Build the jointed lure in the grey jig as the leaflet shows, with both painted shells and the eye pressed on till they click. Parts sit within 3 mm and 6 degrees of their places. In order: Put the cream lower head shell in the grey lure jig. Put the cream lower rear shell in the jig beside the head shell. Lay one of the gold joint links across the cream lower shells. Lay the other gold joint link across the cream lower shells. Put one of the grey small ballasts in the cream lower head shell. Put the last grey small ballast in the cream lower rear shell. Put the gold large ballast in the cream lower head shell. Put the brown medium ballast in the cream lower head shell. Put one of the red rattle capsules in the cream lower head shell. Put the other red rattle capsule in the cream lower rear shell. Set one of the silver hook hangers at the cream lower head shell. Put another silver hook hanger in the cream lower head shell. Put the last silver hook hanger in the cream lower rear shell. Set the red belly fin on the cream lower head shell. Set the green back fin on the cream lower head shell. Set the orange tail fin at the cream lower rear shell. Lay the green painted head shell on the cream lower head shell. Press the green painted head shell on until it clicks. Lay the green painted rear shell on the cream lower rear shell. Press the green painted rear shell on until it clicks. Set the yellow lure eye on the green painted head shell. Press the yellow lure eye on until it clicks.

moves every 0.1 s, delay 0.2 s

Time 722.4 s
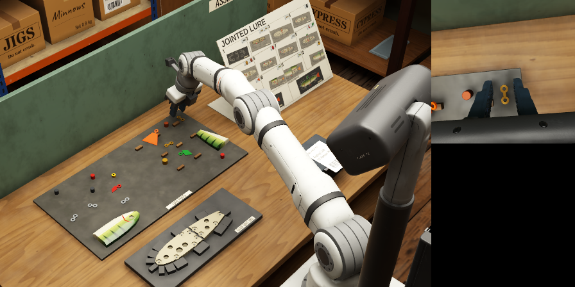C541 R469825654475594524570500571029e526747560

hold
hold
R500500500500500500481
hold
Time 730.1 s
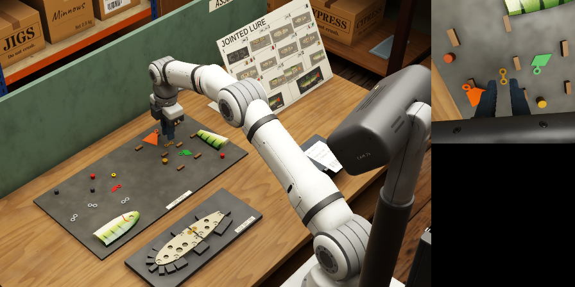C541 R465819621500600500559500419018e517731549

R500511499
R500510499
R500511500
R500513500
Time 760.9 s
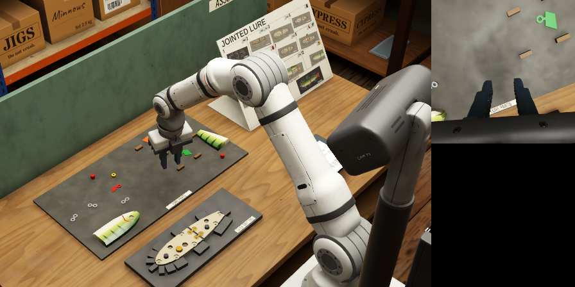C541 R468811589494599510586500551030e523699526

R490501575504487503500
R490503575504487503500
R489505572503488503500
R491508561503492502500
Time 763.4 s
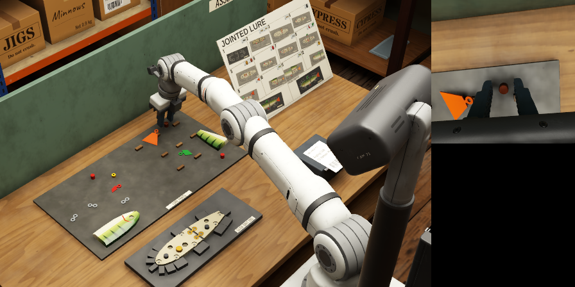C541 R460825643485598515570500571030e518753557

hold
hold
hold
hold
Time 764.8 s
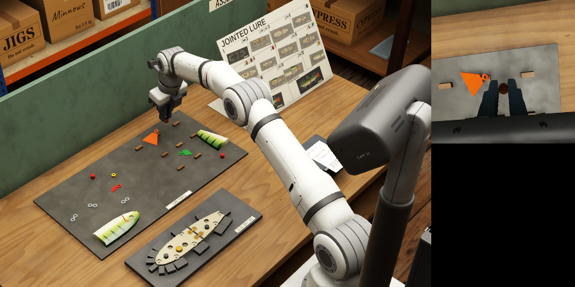C541 R462813631486598516573500568013e520723547

R512497431499516499500
R512499431499516499500
R512500431499516499500
R512501432499516499500
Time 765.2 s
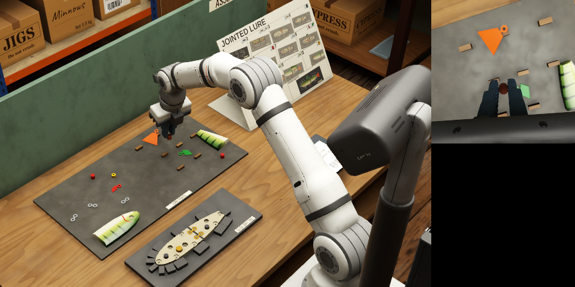C541 R467810605489598518585500552013e523701530

R512501432500516499500
R512501432500516500500
R511500431499516500500
R511500432499516499500
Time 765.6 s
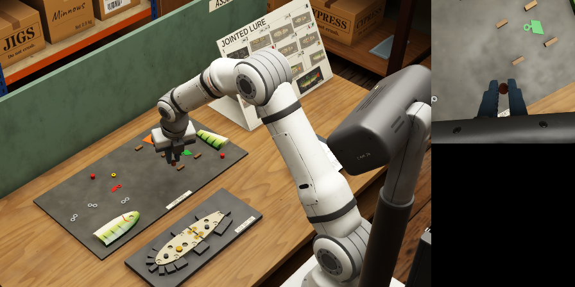C541 R471810577493598521595500531013e526689515

R511501432500516499500
R512502433500516500500
R511503433499515500500
R510505437499512500500
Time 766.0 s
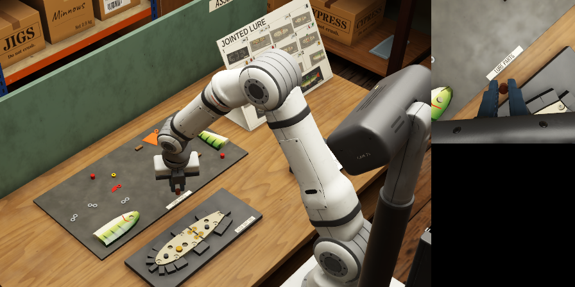C541 R476811549498598522600500509013e528682500

R509507446500507499500
R507509459500503500500
R504509475499501500500
R501508487
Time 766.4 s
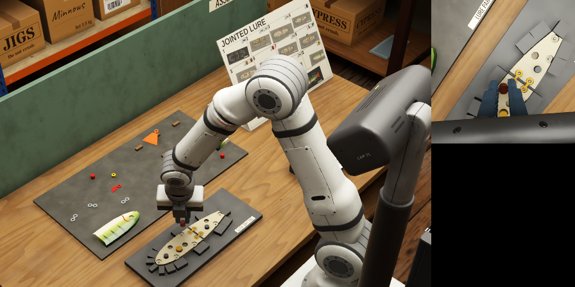C541 R481813525501598522600500495013e529679490

R500505495
hold
hold
hold
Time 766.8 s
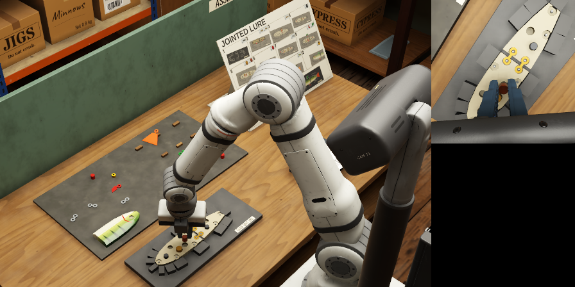C541 R481815520501598521600500495013e528679489

R499505500
R499510500
R499510500
R500506500
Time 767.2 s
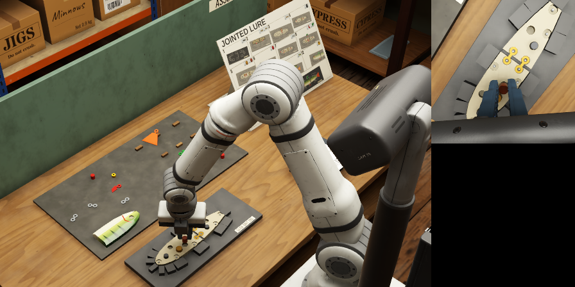C541 R481817520501598521600500495013e526680490

R501504500
R501505500
R500506500
R500507500
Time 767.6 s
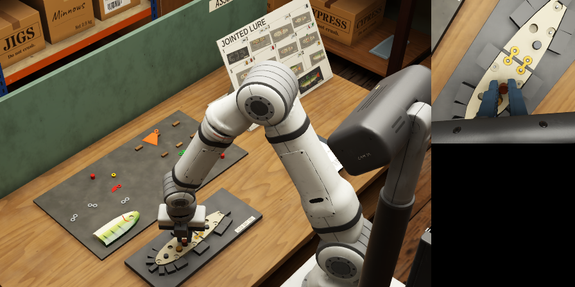C541 R481819519501598521600500495013e525681490

hold
hold
hold
R500501501
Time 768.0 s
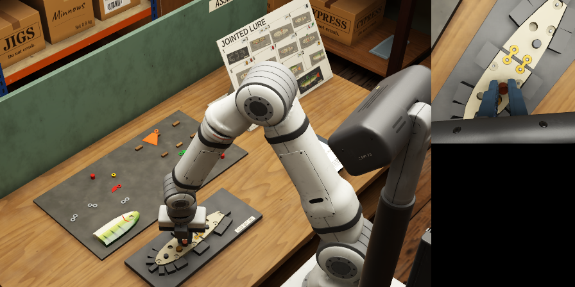C541 R481820519501598521600500495013e524681490

R500497501
R500492501
R500488501
R500489500
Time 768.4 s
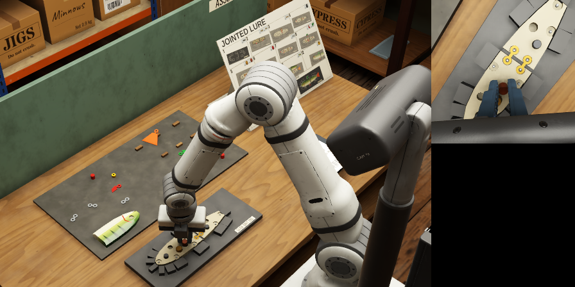C541 R481818519501598521600500495013e525681490

R500494500
R500497500
hold
hold
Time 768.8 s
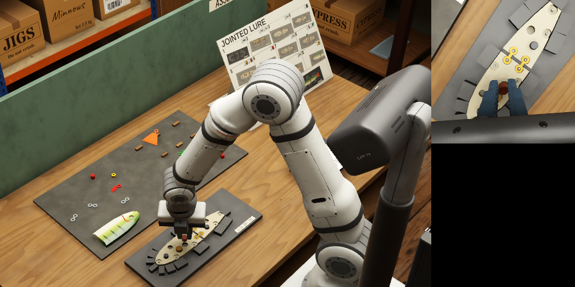C541 R481815519501598521600500495013e528679489

hold
R500501500496501499500
R500502499491501498500
R500502499487501497500
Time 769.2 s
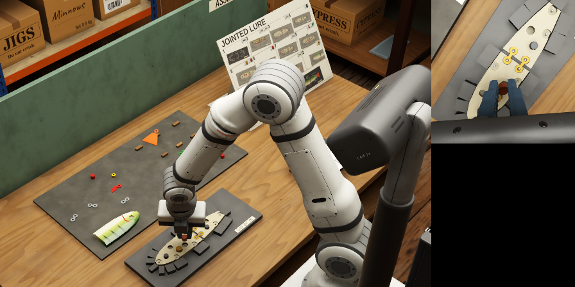C541 R481815519502598519600499494013e528679490

R500502499486500497500
R500501499488500497500
R500501499492500498500
R500500499496500499500
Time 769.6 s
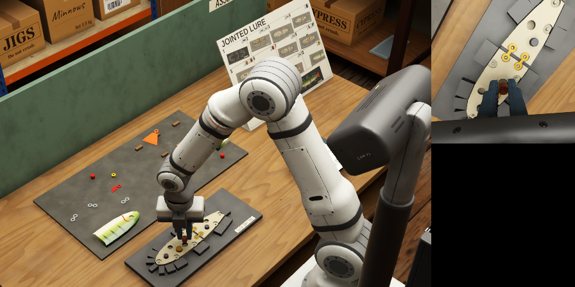C541 R481816519506600502600494494013e526681495

hold
hold
hold
R500505500
R500509501
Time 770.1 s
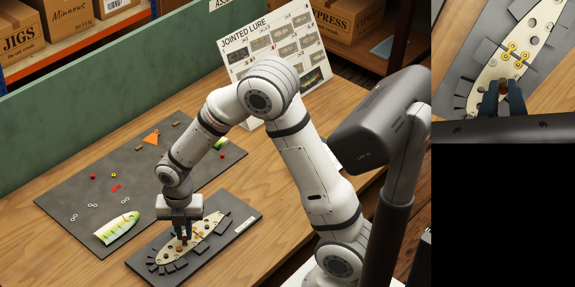C541 R481816519507600498600493494013e526682496

R500509501
R500506500
R500505500
R500505500
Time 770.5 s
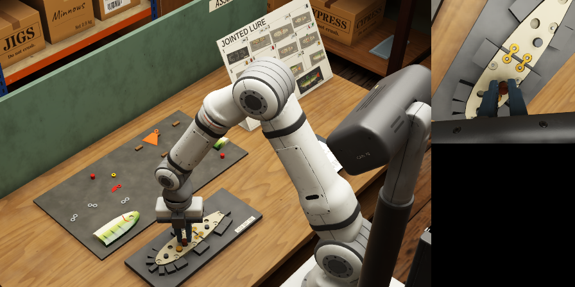C541 R481819519507600498600493494013e524683497

R500505500
R500503500
R500502500
hold
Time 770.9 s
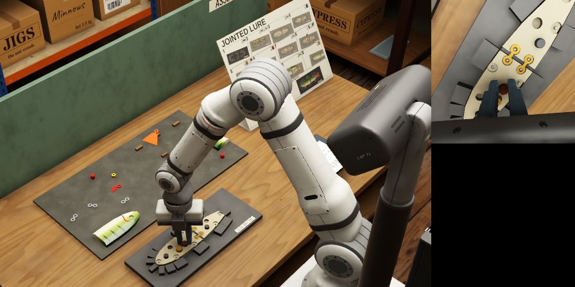C541 R481821519507600498600493494013e522684497

hold
R500500500500500500510
R500500500500500500506
hold
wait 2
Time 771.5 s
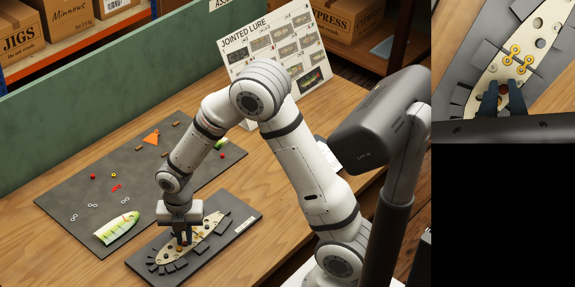C541 R481821519507600498600493494019e522684498

hold
R500497500
R499490500
R493483506500499500509
R482480517500497500500
